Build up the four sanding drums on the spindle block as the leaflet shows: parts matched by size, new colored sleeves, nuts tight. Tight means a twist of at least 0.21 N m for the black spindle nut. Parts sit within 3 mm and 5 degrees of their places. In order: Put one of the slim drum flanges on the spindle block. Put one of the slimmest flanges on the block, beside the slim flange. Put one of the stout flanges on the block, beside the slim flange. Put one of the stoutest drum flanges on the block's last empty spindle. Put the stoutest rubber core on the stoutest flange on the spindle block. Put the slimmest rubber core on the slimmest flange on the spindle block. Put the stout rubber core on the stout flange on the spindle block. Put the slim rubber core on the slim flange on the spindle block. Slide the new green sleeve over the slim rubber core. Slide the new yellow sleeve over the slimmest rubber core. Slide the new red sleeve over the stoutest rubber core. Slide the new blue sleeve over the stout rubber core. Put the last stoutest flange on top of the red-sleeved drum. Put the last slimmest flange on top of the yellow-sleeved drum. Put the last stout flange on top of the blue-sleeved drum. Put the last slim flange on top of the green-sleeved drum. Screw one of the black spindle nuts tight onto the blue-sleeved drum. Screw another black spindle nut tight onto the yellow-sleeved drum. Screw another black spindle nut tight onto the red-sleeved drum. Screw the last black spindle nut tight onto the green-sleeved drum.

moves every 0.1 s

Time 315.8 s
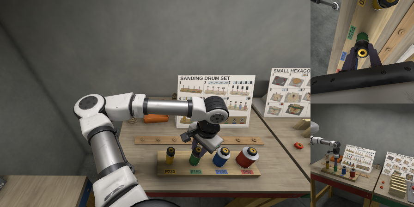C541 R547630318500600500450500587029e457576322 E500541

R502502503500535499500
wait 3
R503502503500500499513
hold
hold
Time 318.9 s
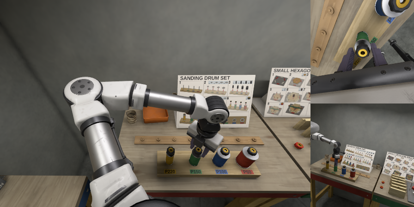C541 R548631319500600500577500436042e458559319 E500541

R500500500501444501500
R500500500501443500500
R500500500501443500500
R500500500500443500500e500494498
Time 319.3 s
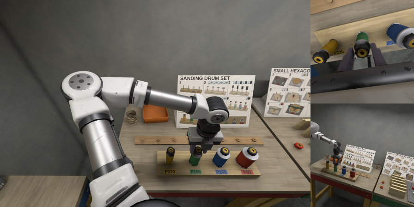C541 R548631319500600500600500509042e459554318 E500541

R500500500500443500500e499506501
R500500500500443500500
R500500500500443500500e501493498
R500500500500455501500
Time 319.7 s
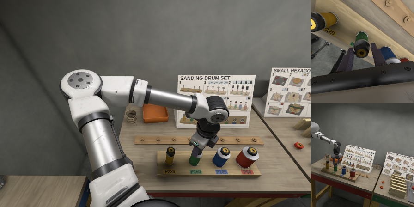C541 R548631319500600500571500570042e459553317 E500541

R500500499500476501500
R500500500
hold
hold
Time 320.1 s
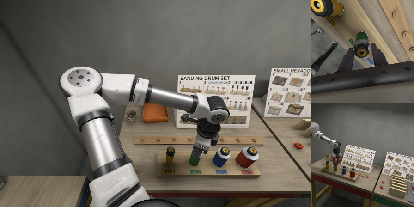C541 R548631319500600500546501589042e459551317 E500541

R500500500500500500460
R500500500500500500460
R500500500500500500460
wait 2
R500500500500500500465
hold
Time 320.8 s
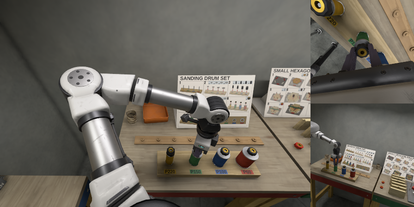C541 R548631319499600499547501589029e459551317 E500541

hold
R501500501500512499500
R501500501500533499500
R501500501500550499500
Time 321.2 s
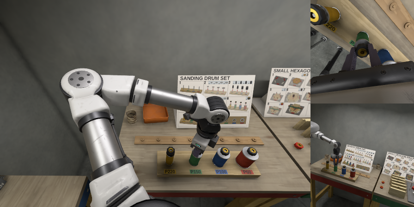C541 R548631319499600500562501578029e459553318 E500541

R501500501500556499500
R501500501500557499500
R501500501499558499500e496518504
R500500501499558499500
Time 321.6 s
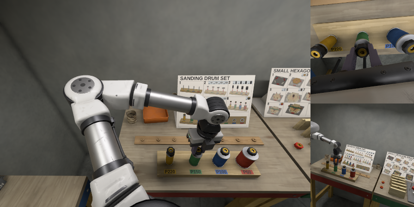C541 R548631319499600500600501503029e458558319 E500541

R500500501499557499500
R500500501499557500500
R500500501499558500500
R500500501499558500500
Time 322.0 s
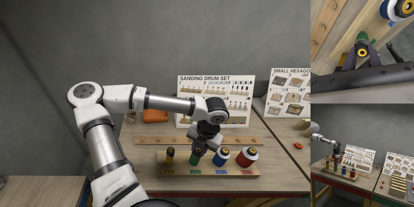C541 R548631319500600500579500439029e457564320 E500541

R500500501499557500500
R500500501499557500500
R500500501499558500500
R500500501499558500500
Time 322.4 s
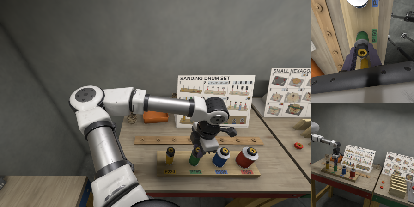C541 R548631319500600501513501401029e457567321 E500541

R500500502499557500500e499515502
R500499502499557500500
R500499502499558500500
R500499502499558500500
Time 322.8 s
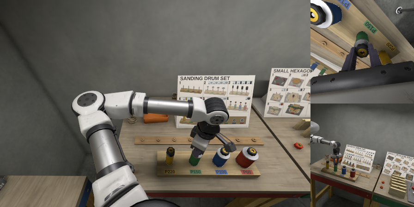C541 R548631318500600501431501427029e457572321 E500541

R500499502499557500500
R500499502499557500500
R500499502499557500500
R500499502500558500500
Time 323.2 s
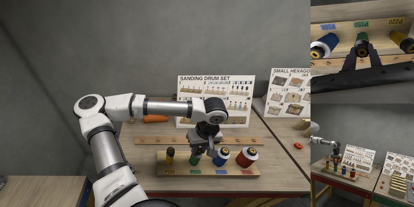C541 R548631318501600500401501487029e457576322 E500541

R500499502500558500500
R500499502500558500500
R500499502500557500500
R500499502500557500500
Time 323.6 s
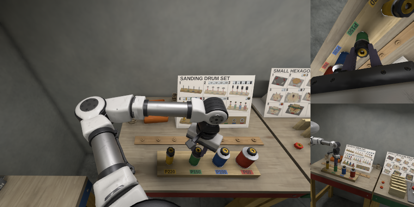C541 R548632318500600500427500569029e457578322 E500541

R500499502500557500500
R500499502500546500500
R501499502500525500500
hold
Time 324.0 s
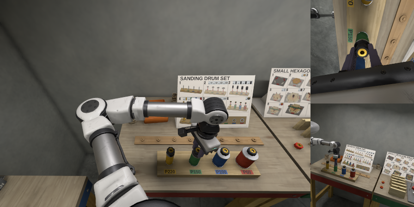C541 R548632318500600500469500595029e457580322 E500541

hold
hold
R500499502500500500513
hold
hold
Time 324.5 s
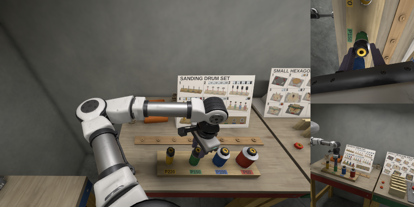C541 R548631319500600500470500595042e457580322 E500541

hold
R500500500500489500500e500502500
R500500500500468500500
R500500500500451500500
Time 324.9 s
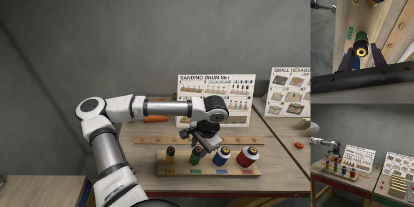C541 R548630319500600500453500588042e457578322 E500541

R500499500500444500500e501495500
R500500499500443500500
R500500499500443500500
R500501500500443500500
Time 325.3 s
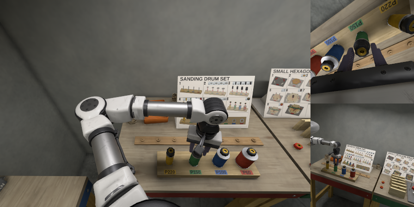C541 R548632319500600500405500530042e457578322 E500541

R500500500500443500500
R500500500500443500500
R500500500500444500500
R500500500500444500500
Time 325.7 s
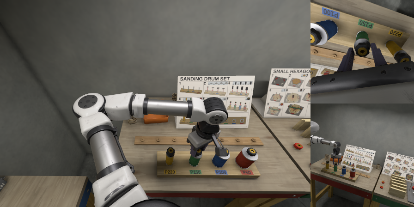C541 R548632319500600500411500454042e457574321 E500541

R500500500500443500500e502494499
R500500500500443501500
R500500500501443500500
R500499500501443500500
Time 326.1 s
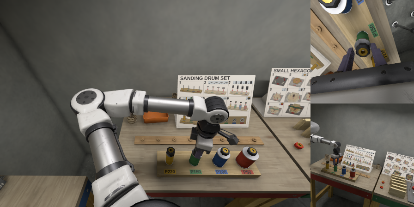C541 R548631319500600501479501402042e457570321 E500541

R500500500500443500500
R500500500500443500500e501493499
R500500500500443500500
R500500500501444500500
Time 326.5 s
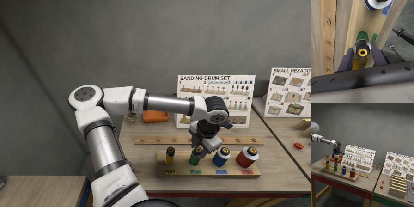C541 R548631319500600500546500411042e457566320 E500541

R500500500501444500500
R500500500500443500500
R500500500500443500500e500490498
R500500500500443500500
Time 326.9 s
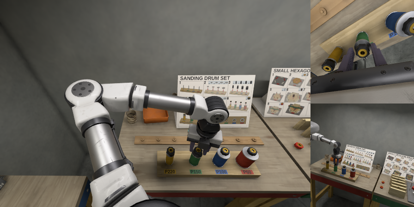C541 R548631319500600500598500479042e457562320 E500541

R500500500500443501500
R500500500500443501500e502488498
R500500500501443500500
R500500500501443500500
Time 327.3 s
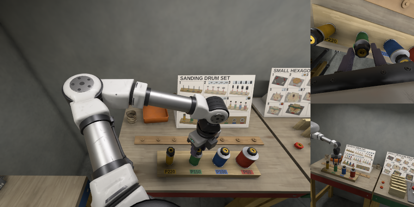C541 R548631319500600500584500555042e458557319 E500541

R500499500500443500500
R500500500500455500500
R500500500500476500500e501496499
hold
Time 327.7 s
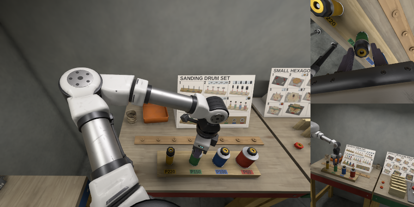C541 R548631319500600500546500589042e459552317 E500541

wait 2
R500500500500500500460
R500500500500500500460
R500500500500500500460
hold
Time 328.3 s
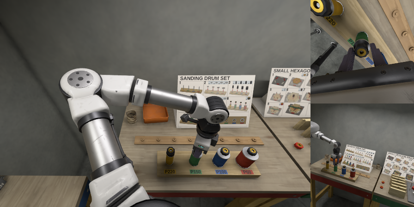C541 R548631319500600500546500589032e459553317 E500541

R500500500500500500468
hold
R501500501500512500500
R501500501500533500500
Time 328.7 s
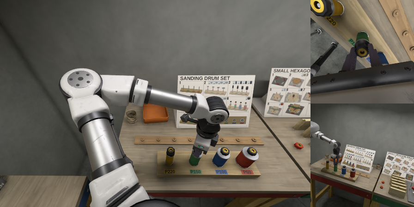C541 R548631319500600499551501586029e459553318 E500541

R501500501500550500500
R500500501500556500500
R500500501500557499500
R500500501499558499500
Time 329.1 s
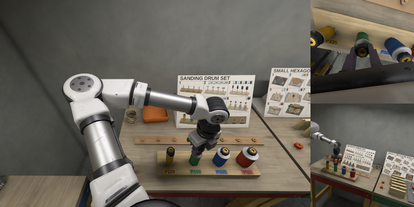C541 R548631319500600500595500532029e458557319 E500541

R500500501499558500500
R500500501499557500500
R500500501499557500500
R500500501499557500500e498516503
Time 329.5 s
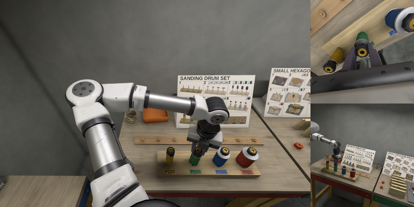C541 R548631319500600500589500455029e457562320 E500541

R500500501499557500500
R500499501499557500500
R500499501499557500500
R500499501499557500500
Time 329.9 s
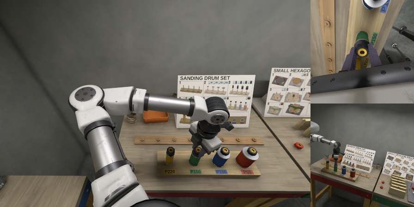C541 R548631318500600500532501405029e457567321 E500541

R500499501499557500500
R500499502499558500500
R500499502499558500500
R500499502499557500500
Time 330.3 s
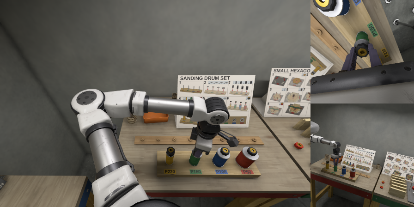C541 R548631319500600501455501411029e457571321 E500541

R500499502499557500500
R500499502499557500500
R500499502499557500500
R500499502499557500500
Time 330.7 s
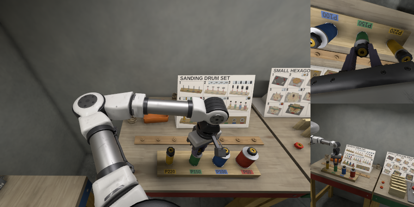C541 R548631318500600500409501459029e457574322 E500541

R500499502499557500500
R500499502500557500500
R500499502500557500500
R500499502500557500500
